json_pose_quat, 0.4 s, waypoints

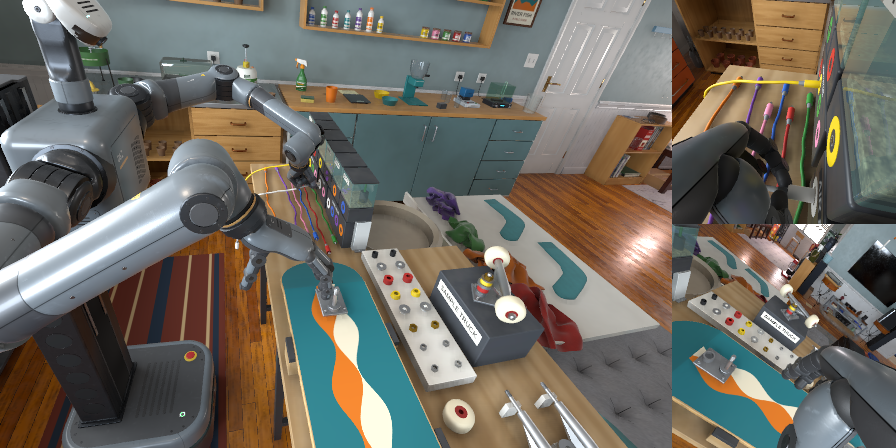R 445 -421 1175, 0 0 -100, 100 0 0, 96, tips 17 -13 122, 29 106 123, 6 107 125, -18 107 121. L 607 242 975, 57 3 -82, 50 -81 32, 0, tips 15 -38 106, 24 -53 110, 6 -45 64, -14 -43 56. Base. Camera 393 -826 1570, 24 79 -56, 97 -21 12
{"right": {"position": [0.445, -0.421, 1.175], "rotation": [0.001, 0.707, 0.707, -0.003], "gripper": 0.096, "thumb": [0.017, -0.013, 0.122], "index": [0.029, 0.106, 0.123], "middle": [0.006, 0.107, 0.125], "ring": [-0.018, 0.107, 0.121]}, "left": {"position": [0.607, 0.242, 0.975], "rotation": [0.081, 0.906, 0.299, 0.289], "gripper": 0.000, "thumb": [0.015, -0.038, 0.106], "index": [0.024, -0.053, 0.110], "middle": [0.006, -0.045, 0.064], "ring": [-0.014, -0.043, 0.056]}, "base": [0.000, 0.000, 0.000]}

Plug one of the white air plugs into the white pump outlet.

{"right": {"position": [0.444, -0.421, 1.175], "rotation": [0.000, 0.708, 0.707, -0.003]}, "left": {"position": [0.605, 0.242, 0.975], "rotation": [0.081, 0.906, 0.298, 0.290], "thumb": [0.019, -0.047, 0.102], "index": [0.024, -0.041, 0.102], "ring": [-0.014, -0.043, 0.057]}}
